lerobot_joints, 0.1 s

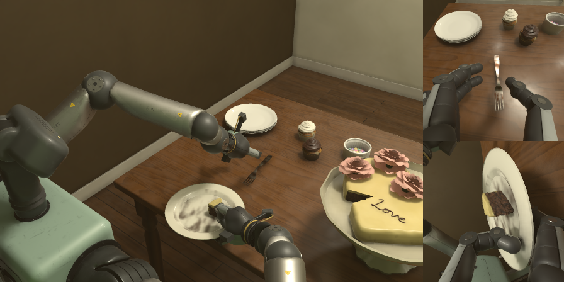R joints -30 88 30 133 -25 32 -105, 426 -156 105, 21 92 -32, -6 -32 -95, 2, tips 0 22 98, 23 41 147, 0 41 147, -23 41 147. L joints 122 -7 -115 79 -70 -15 -93, 700 -64 114, 78 10 -62, 6 -99 -8, 39, tips 0 30 146, 23 -26 147, 0 -26 147, -23 -103 128. Torso joints 466. Camera -185 -699 891, 62 55 -56, 64 -77 -4
{"right_j1.pos": -30.3, "right_j2.pos": 87.6, "right_j3.pos": 30.1, "right_j4.pos": 133.5, "right_j5.pos": -25.0, "right_j6.pos": 32.2, "right_j7.pos": -105.4, "right_grip.pos": 2, "right_thumb_x.pos": 0.0, "right_thumb_y.pos": 21.6, "right_thumb_z.pos": 97.6, "right_index_x.pos": 23.0, "right_index_y.pos": 41.0, "right_index_z.pos": 146.9, "right_middle_x.pos": 0.0, "right_middle_y.pos": 41.3, "right_middle_z.pos": 147.0, "right_ring_x.pos": -23.0, "right_ring_y.pos": 40.9, "right_ring_z.pos": 146.9, "left_j1.pos": 122.3, "left_j2.pos": -7.3, "left_j3.pos": -114.8, "left_j4.pos": 79.2, "left_j5.pos": -70.3, "left_j6.pos": -14.9, "left_j7.pos": -92.7, "left_grip.pos": 31, "left_thumb_x.pos": 0.0, "left_thumb_y.pos": 30.3, "left_thumb_z.pos": 146.2, "left_index_x.pos": 23.0, "left_index_y.pos": -26.4, "left_index_z.pos": 146.7, "left_middle_x.pos": 0.0, "left_middle_y.pos": -26.4, "left_middle_z.pos": 146.7, "left_ring_x.pos": -23.0, "left_ring_y.pos": -103.5, "left_ring_z.pos": 128.3, "t1.pos": 465.8}

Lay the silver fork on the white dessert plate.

{"right_j1.pos": -30.3, "right_j2.pos": 87.7, "right_j3.pos": 30.1, "right_j4.pos": 133.6, "right_j5.pos": -24.8, "right_j6.pos": 32.1, "right_j7.pos": -105.3, "right_grip.pos": 0, "right_thumb_x.pos": 0.0, "right_thumb_y.pos": 22.4, "right_thumb_z.pos": 97.9, "right_index_x.pos": 23.0, "right_index_y.pos": 35.2, "right_index_z.pos": 146.4, "right_middle_x.pos": 0.0, "right_middle_y.pos": 39.0, "right_middle_z.pos": 146.8, "right_ring_x.pos": -23.0, "right_ring_y.pos": 35.9, "right_ring_z.pos": 146.5, "left_j1.pos": 118.6, "left_j2.pos": -12.3, "left_j3.pos": -117.4, "left_j4.pos": 68.9, "left_j5.pos": -69.1, "left_j6.pos": -14.2, "left_j7.pos": -94.8, "left_grip.pos": 31, "left_thumb_x.pos": 0.0, "left_thumb_y.pos": 31.1, "left_thumb_z.pos": 146.0, "left_index_x.pos": 23.0, "left_index_y.pos": -26.2, "left_index_z.pos": 146.7, "left_middle_x.pos": 0.0, "left_middle_y.pos": -26.2, "left_middle_z.pos": 146.7, "left_ring_x.pos": -23.0, "left_ring_y.pos": -103.4, "left_ring_z.pos": 128.4, "t1.pos": 465.9}
